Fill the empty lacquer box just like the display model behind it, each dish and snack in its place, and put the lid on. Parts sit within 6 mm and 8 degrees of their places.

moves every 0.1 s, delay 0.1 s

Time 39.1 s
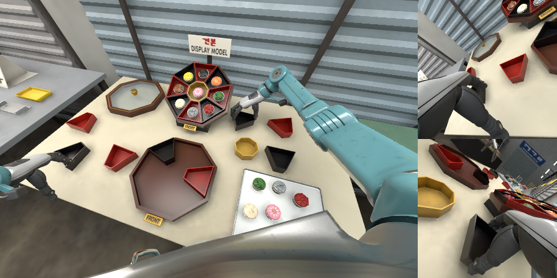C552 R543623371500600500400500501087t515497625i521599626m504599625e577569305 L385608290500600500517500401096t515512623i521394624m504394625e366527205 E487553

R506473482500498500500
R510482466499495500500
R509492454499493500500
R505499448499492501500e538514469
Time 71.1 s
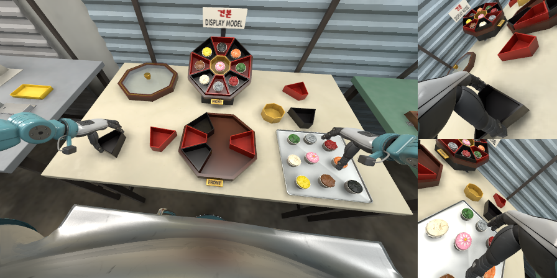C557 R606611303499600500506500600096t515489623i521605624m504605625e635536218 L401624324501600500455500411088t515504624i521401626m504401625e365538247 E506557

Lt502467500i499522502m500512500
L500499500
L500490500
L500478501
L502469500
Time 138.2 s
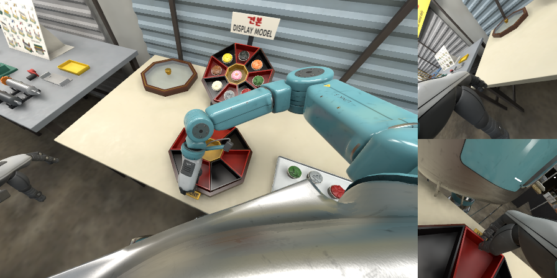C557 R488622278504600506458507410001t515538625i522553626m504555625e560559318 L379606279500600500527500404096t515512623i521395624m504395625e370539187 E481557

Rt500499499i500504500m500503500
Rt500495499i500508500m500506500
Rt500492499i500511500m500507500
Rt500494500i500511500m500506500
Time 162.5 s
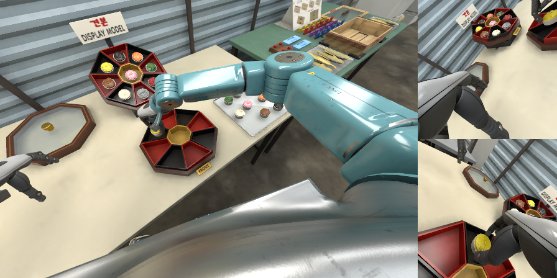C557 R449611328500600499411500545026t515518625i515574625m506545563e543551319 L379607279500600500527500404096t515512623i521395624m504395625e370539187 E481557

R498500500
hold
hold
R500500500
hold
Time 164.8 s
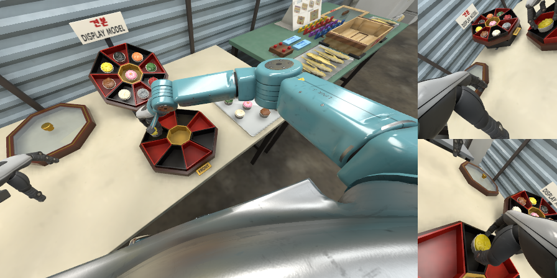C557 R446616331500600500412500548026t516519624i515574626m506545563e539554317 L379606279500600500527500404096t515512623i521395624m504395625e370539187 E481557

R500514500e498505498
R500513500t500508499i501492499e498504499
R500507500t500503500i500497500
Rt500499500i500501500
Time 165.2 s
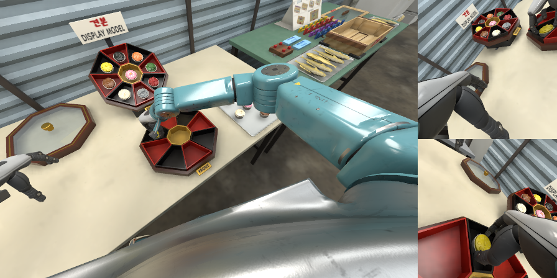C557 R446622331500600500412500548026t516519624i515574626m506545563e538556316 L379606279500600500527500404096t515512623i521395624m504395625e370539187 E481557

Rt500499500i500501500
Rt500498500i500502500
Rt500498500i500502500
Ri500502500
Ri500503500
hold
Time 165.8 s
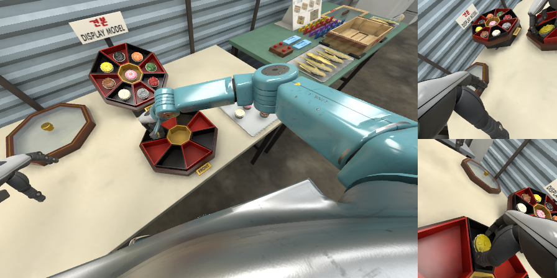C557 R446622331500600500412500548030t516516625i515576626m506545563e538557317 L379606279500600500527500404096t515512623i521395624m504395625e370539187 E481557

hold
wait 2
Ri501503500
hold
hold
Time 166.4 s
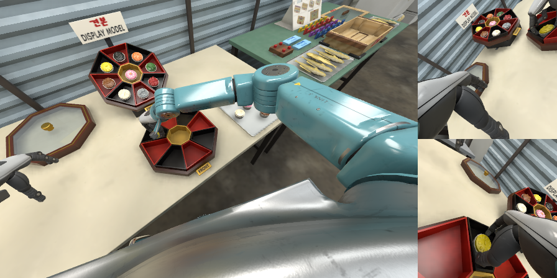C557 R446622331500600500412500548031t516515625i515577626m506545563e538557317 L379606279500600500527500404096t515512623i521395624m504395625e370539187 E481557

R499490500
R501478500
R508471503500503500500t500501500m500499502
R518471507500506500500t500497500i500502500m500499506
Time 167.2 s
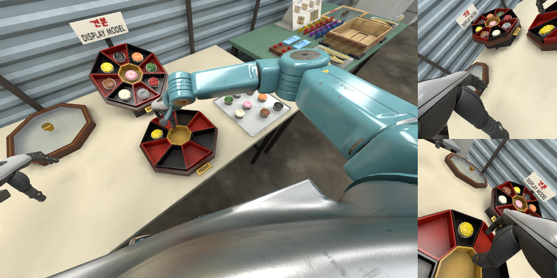C557 R462610336499600501421499562034t516513625i516581626m506543571e552550320 L379607279500600500527500404096t515512623i521395624m504395625e370539187 E481557

R553504518500515499500m500501502e543499498
R553504518500515500500e541498495
R553504518500516500500e540499492
R553504518499516499500e538499490
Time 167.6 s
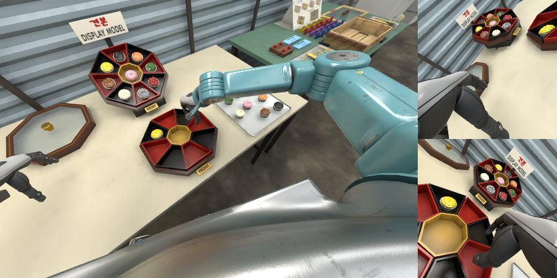C557 R485612344499600501438499578035t515513625i516581626m506544574e571551319 L379606279500600500527500404096t515512623i521395624m504395625e370539187 E481557

R553505518499515499500e537498489
R553504518500515500500e536497487
R553504518500515500500
R553504518500515499500
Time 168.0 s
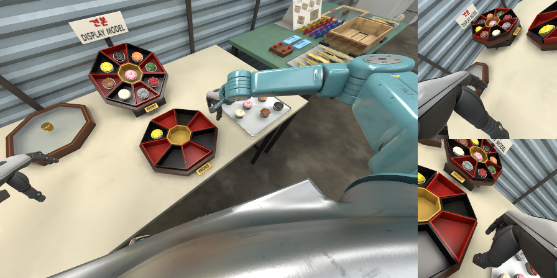C557 R508613352499600500457500591035t515513625i516581626m506544574e588550314 L379606279500600500527500404096t515512623i521395624m504395625e370539186 E481557

R552504518500516499500
R550504517500515500500
R539503513500511500500
R526502509500507500500e512495492
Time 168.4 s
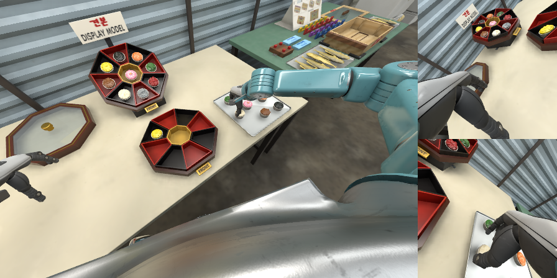C557 R530615359499600500478500598035t515513625i516581626m506544574e600549307 L379606279500600500527500404096t515512623i521395624m504395625e370539186 E481557

R514501505500505499500
R508500503
R503500501500501500500
R502500501
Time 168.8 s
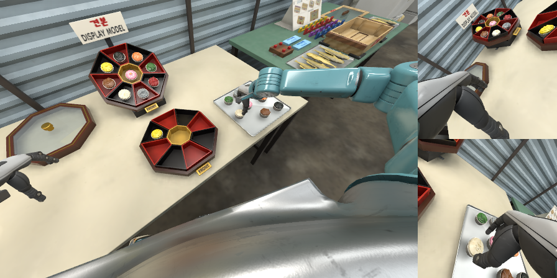C557 R536616361500600500484500599035t515513625i516581626m506544574e603548304 L379606279500600500527500404096t515512623i521395624m504395625e370539187 E481557

hold
hold
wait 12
R500507500500501500500
R499515501
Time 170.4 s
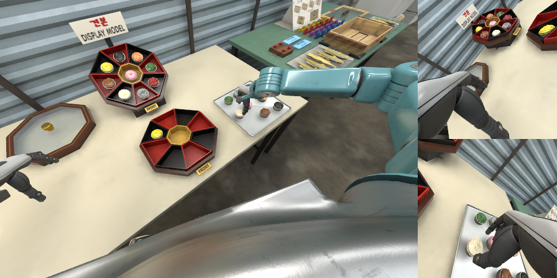C557 R536616361500600500484500599035t515513625i516581626m506544574e604548304 L379606279500600500527500404096t515512623i521395624m504395625e370539187 E481557

R499519501500501500500
R500517501t500503500i499497500
R500513500t500505500i499495500
R500507500i500495500
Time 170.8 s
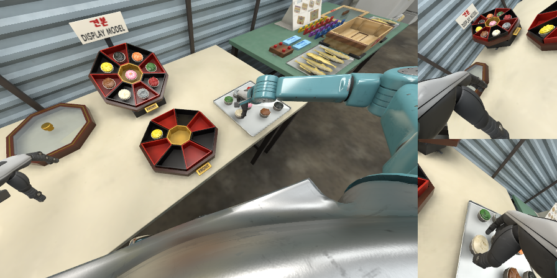C557 R536622361500600500486500599034t515513625i515580626m506544574e602551305 L379606279500600500527500404096t515512623i521395624m504395625e370539187 E481557

R500504500t500504500i500494500
Rt500499500i500497500
Rt500503499i500495499
Rt501508499i501492499m500500497
Rt501512498i501490498
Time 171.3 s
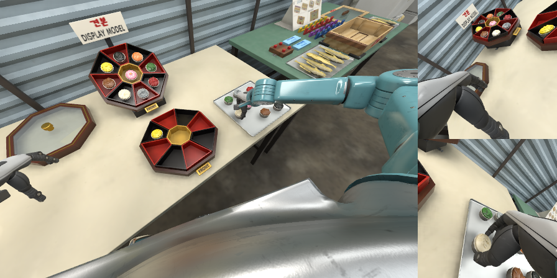C557 R536624362500600500486500599028t515516624i515575626m506544574e602552305 L379606279500600500527500404096t515512623i521395624m504395625e370539187 E481557

Rm500500497
Rt501512498i501489498m500500497
Rm500500497
Rm500500497
R500493500
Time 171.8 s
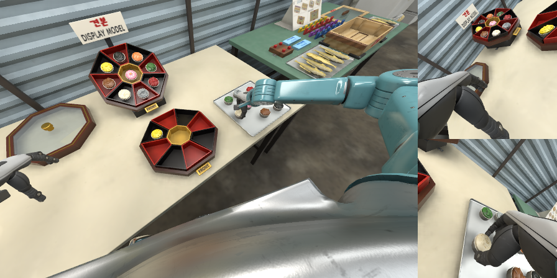C557 R536625362500600500486500599026t515518624i515574625m506544569e602552305 L379606279500600500527500404096t515512623i521395624m504395625e370539187 E481557

R500482500m500500497
R498472499
R496466496500501500500t500510499m500500497e503485501
R486471488500504500500e495489506
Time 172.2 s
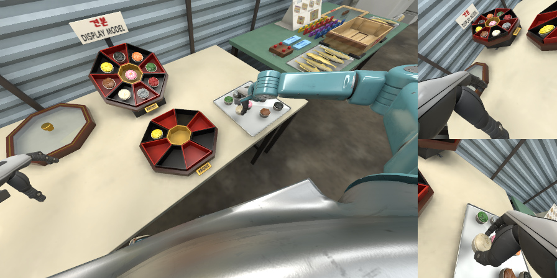C557 R536616361500600500486500599026t515519624i515574625m506544565e603550305 L379606279500600500527500404096t515512623i521395624m504395625e370539187 E481557

R471483477500508500500e482499513
R461494469499510500500m500501498e471507518
R458499465499511500500e463510520
R458501464500511499500e457512520
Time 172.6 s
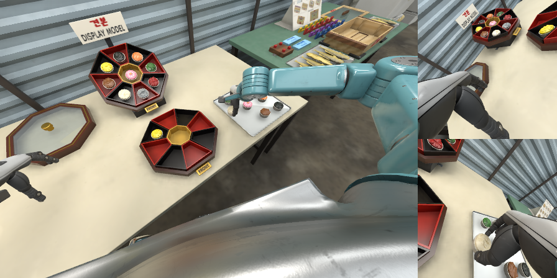C557 R523609351499600500498500600026t515518624i515574625m506545563e597548309 L379606279500600500527500404096t515512623i521395624m504395625e370539187 E481557

R458502464500511499500e451514518
R457502465500511500500e447515515
R457501465500511500500e444515511
R458501465499511500500e441514506
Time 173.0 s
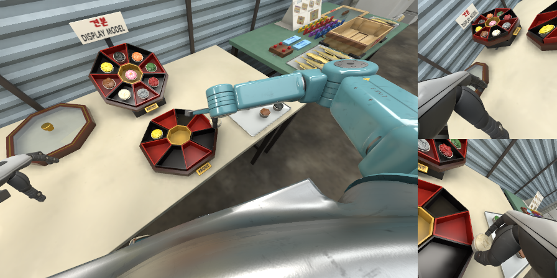C557 R505610335500600500515500599026t515518624i515574625m506545562e577554317 L379606279500600500527500404096t515512623i521395624m504395625e370539187 E481557

R458501464499512500500e438503504
R457501464500511500500e435491502
R457501465500511500500e434485497
R458501465500511500500e435483490
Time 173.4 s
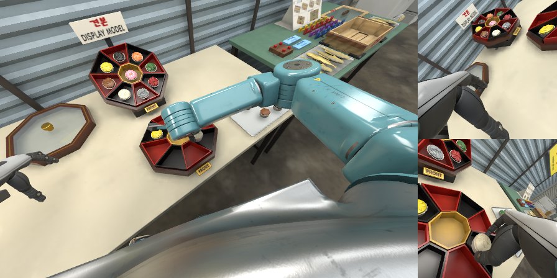C557 R486610320500600500531500595026t515518624i515574625m506545562e550555319 L379606279500600500527500404096t515512623i521395624m504395625e370539187 E481557

R459501466500511500500e438485484
R465501471500509500500e452498482
R475500479500507500500e470508484
R486500487499504500500e483507489
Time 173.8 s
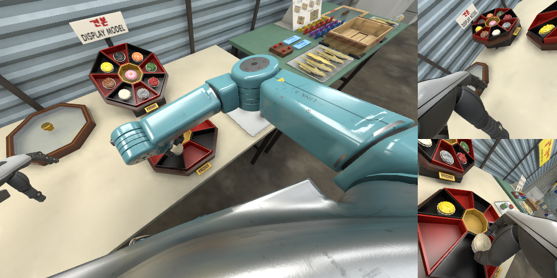C557 R470611307500600501545499589026t515518624i515574625m506545562e525551313 L380606279500600500527500404096t515512623i521395624m504395625e370539187 E481557

R493500493e492502495
R496500497e496500498
R498500499500500501500e498499499
R499500500
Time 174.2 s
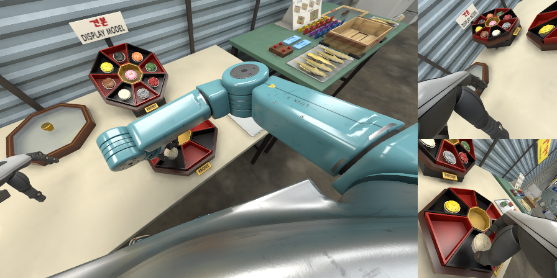C557 R467611304500600500548500588026t515518624i515574625m506545562e520552310 L379606279500600500527500404096t515512623i521395624m504395625e370539187 E481557

hold
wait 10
R500501500
R501505500500501500500
R501510499
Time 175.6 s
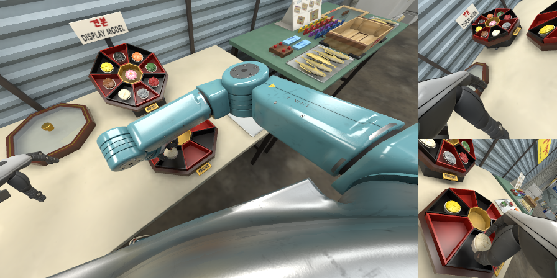C557 R467611304500600500548500588026t515518624i515574625m506545562e520552310 L379607279500600500527500404096t515512623i521395624m504395625e370539187 E481557

R501512499
R501513499e501512497
R500513500e502515497
R500513501e502514496
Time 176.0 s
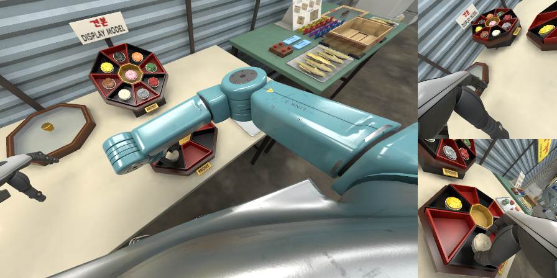C557 R467615303500600500548500588026t515518624i515574625m506545562e520556309 L379607279500600500527500404096t515512623i521395624m504395625e370539187 E481557

R500513501e502512496
R500512500t500508499i501492499e502512496
R500508499t500503500i500497500e502511497
Rt500499500i500501500e501507498
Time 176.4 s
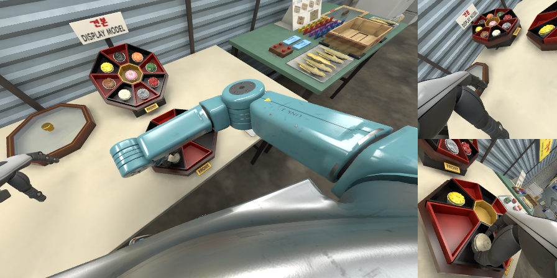C557 R467622304500600500548500587026t515518624i515574625m506545562e521562308 L379607279500600500527500404096t515512623i521395624m504395625e370539187 E481557

Rt500499500i500501500
R500499500t500498500i500502500
Rt500499500i500501500
hold
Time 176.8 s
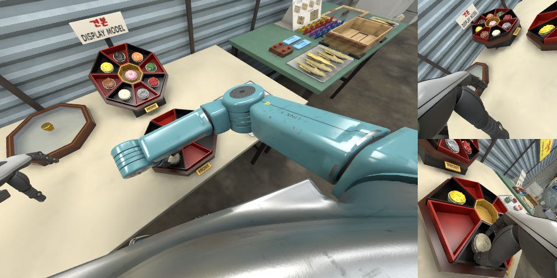C557 R467622304500600500548500587029t515516625i515576625m506545562e521563307 L379606279500600500527500404096t515512623i521395624m504395625e370539187 E481557

Rm500499503
Rm500499506
Rt500501500
Rm500500506
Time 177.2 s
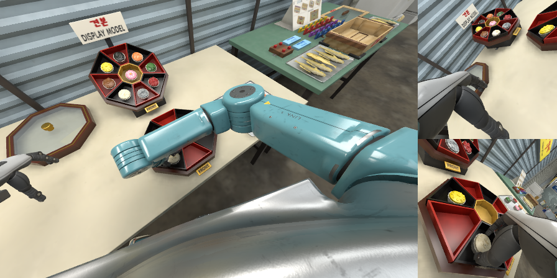C557 R467622304500600500548500587030t515516625i515577625m506544565e521563307 L379606279500600500527500404096t515512623i521395624m504395625e370539187 E481557

hold
Rm500500503
hold
hold
hold
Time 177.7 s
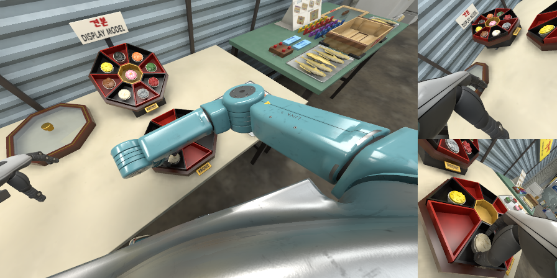C557 R467622304500600500548500587029t515516625i515577625m506544572e521563307 L379606279500600500527500404096t515512623i521395624m504395625e370539187 E481557

R500489500e498490504
R501478501e498478508
R506471504500498500500m500500501e504472512
R514472508500496500500t500498500i500503500m500500502e513470515
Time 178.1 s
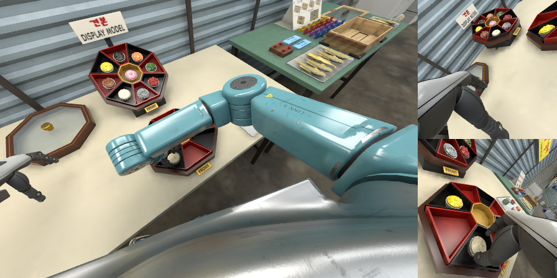C557 R468616304499600500548500588029t515516625i515577625m506544572e521559309 L380606279500600500527500404096t515512623i521395624m504395625e370539187 E481557

R528483517500493500500t500496500i500504500e527466521
R540496525500489499500e539463523
R546502528500488499500m500500501e550470521
R547502528499488500500e557480516
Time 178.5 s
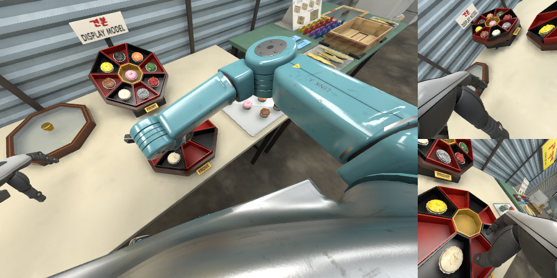C557 R481610312500600501536500593034t515513625i515580625m506544574e532544317 L379606279500600500527500404096t515512623i521395624m504395625e370539187 E481557

R547503528499488500500e561486511
R547503529500487499500e561488505
R546503528500487499500e565493499
R546503528500488500500
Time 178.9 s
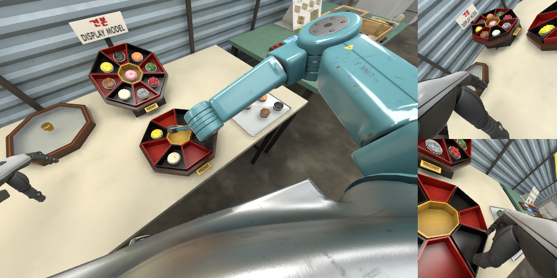C557 R501611324500600500518500598034t515513625i515581625m506544574e557537322 L379606279500600500527500404096t515512623i521395624m504395625e370539186 E481557

R547503528500488500500
R547503529500488500500
R547503529500488500500e559494475
R547503528501488500500e554496471
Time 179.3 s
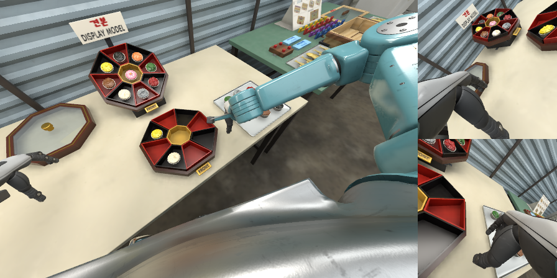C557 R521613336500600499500501600034t515513625i515581625m506544574e586535316 L379606279500600500527500404096t515512623i521395624m504395625e370539187 E481557

R546503528501488500500e549502468
R547503528500488500500e544504466
R547503528500487500500e537505467
R546503528500487500500
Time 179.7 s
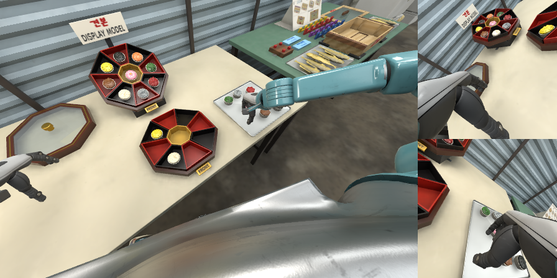C557 R542614349500600500481500598034t515513625i515581625m506544574e607535303 L379607279500600500527500404096t515512623i521395624m504395625e370539187 E481557

R546503528500488500500
R544502527500488500500
R534502521501491500500
R522500515501494500500
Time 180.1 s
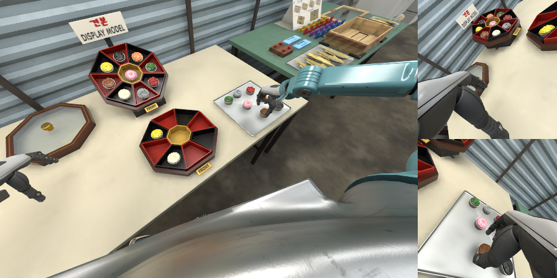C557 R561615360500600499464500593034t515513625i515581625m506544574e617536292 L379606279500600500527500404096t515512623i521395624m504395625e370539186 E481557

R513501508500496499500
R507501504
hold
R501500500
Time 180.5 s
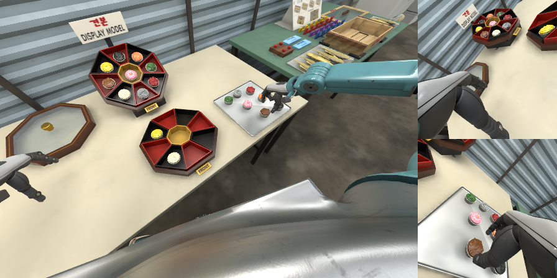C557 R566615363500600500460500592034t515513625i515581625m506544574e618536291 L379606279500600500527500404096t515512623i521395624m504395625e370539186 E481557

hold
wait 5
R500500501
hold
R500500500
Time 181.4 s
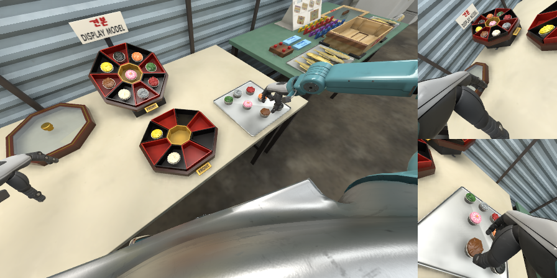C557 R566615363500600500460500592034t515513625i515581625m506544574e618536291 L379606279500600500527500404096t515512623i521395624m504395625e370539187 E481557

hold
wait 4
R500507499
R500515499500501500500
R500518499
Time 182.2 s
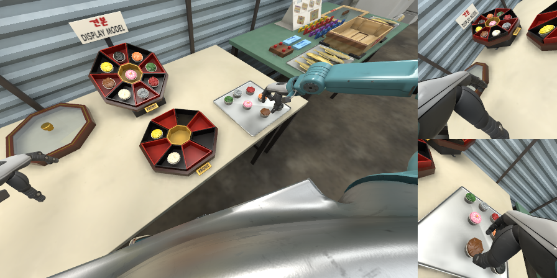C557 R566616363500600500460500592034t515513625i515581625m506544574e618536291 L379606279500600500527500404096t515512623i521395624m504395625e370539187 E481557

R500517500t500504500i500497500
R500513500t500506500i500495500
R500508500i500495500
Rt500504500i500495500
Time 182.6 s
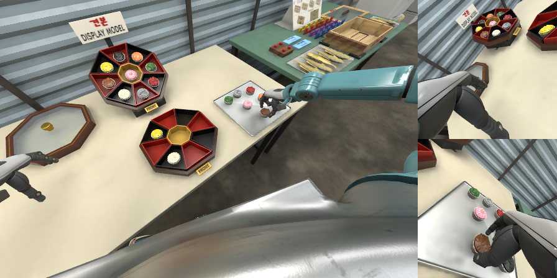C557 R566623363500600500461500592032t515514625i515579625m506544574e616538293 L379606279500600500527500404096t515512623i521395624m504395625e370539186 E481557

Rt501501500i501498500
R500501500t501505499i501494499m500500499
Rt501509499i501491499m500500497
Rt501511498i501490498
Rt501511498i501489498m500500497
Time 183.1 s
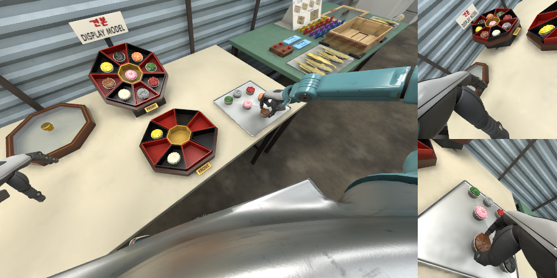C557 R566624363500600500461500592026t515518624i515575625m506544572e616538294 L379606279500600500527500404096t515512623i521395624m504395625e370539187 E481557

Rt501511498m500500497
Rm500500497
Rm500500497
R500493500
R500482500m500500497e506500492
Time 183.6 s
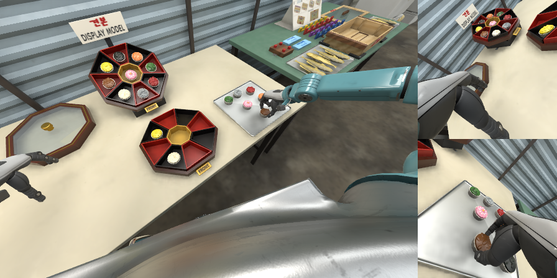C557 R566624363500600500461500592025t515519624i515574625m506544568e616538294 L379606279500600500527500404096t515512623i521395624m504395625e370539187 E481557

R498471499
R495466497500498500500m500500497
R482472492500493500500
R465484485500487500500
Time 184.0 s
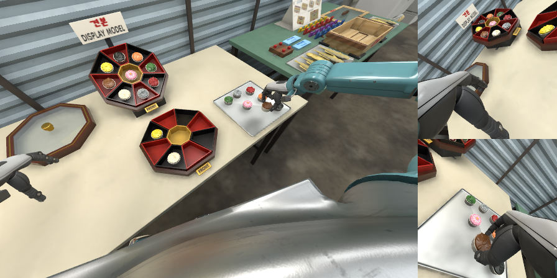C557 R564612362500600500459500591025t515519624i515574625m506544564e619537290 L379606279500600500527500404096t515512623i521395624m504395625e370539187 E481557

R454494481500484500500m500501499
R451499479500482500500
R450501478500482500500
R449500478500482501500e480496522
